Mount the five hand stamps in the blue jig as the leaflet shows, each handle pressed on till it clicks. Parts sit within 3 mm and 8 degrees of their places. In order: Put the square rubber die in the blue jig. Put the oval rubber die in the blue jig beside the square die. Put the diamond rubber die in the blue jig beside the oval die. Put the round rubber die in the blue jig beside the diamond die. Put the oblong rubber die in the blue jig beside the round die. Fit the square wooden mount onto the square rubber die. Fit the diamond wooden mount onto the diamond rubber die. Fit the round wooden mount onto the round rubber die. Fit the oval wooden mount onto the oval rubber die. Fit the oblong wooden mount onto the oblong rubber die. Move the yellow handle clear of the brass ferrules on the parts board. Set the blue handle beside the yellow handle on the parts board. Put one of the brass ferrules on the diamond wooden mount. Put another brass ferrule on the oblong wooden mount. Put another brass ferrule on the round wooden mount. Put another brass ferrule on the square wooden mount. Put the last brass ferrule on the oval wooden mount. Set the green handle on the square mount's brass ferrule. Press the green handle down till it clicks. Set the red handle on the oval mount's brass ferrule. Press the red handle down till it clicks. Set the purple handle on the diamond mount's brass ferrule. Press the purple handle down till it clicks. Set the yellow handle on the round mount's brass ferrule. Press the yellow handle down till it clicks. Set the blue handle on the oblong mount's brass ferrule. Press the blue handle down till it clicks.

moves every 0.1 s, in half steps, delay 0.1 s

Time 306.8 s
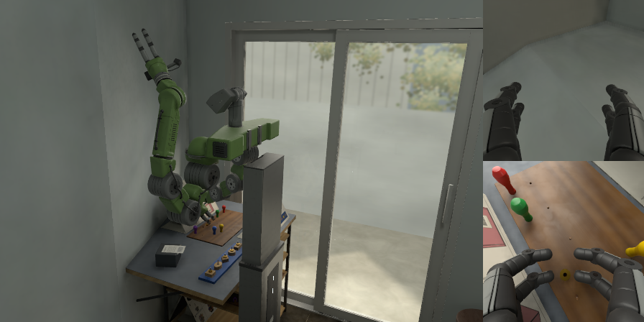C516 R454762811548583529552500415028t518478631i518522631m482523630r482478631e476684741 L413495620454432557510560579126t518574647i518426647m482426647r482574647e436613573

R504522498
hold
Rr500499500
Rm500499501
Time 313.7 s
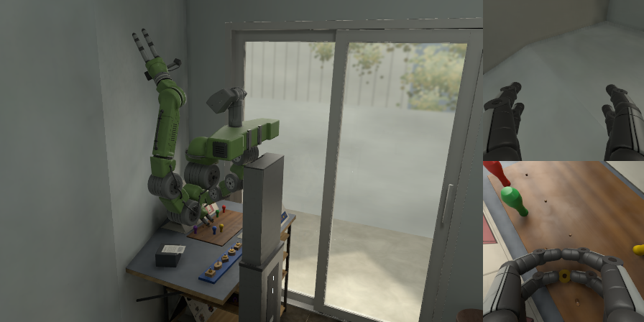C516 R454766811547583529553500415000t518491630i518504630m482517630r482486630e475684742 L413495620454432557510560579126t518574647i518426647m482426647r482574647e436613573

R504448473501510497500
R505442438503524494500
R510450400504538491500i500498499
R509456382503544489500
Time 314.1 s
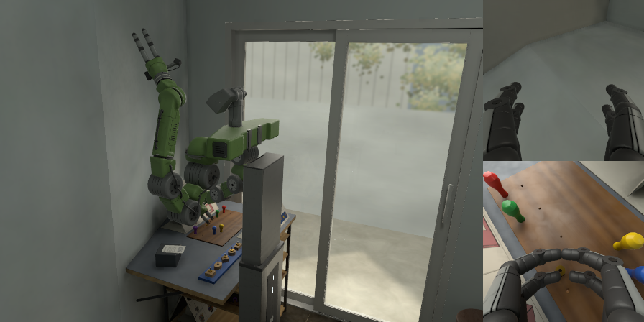C516 R455758804551582526545500411000t518491630i518504630m482515629r482488629e477684737 L413495621454432557510560579126t518574647i518426647m482426647r482574647e436613573

R510460379502544490500t500502501i500501501m500497502r500503502
R512464378500542491500r500503502
R515470376500540491500t500503500m500496501r500504501
R518476377498534492500m500495500r500505500
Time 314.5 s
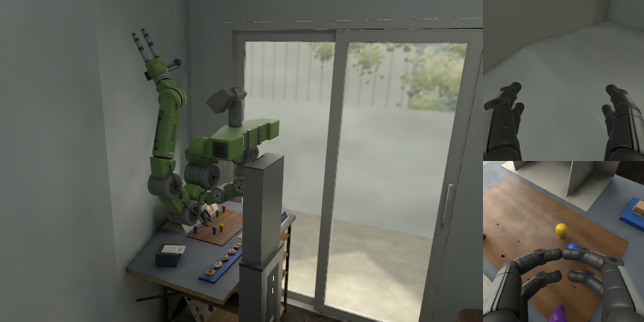C516 R457750778561578511517501401000t518492631i518506631m482513631r482490631e480681728 L413495620454432557510560580126t518574647i518426647m482426647r482574647e435613573

R524482376497530495500m500495500r500505500
R528490374496524497500t500502500m500495500
R532494374497520499500t500500499i500498499m500499499r500502499
R534500373496516502500t500502498i500496497m500497497r500504497e551476459
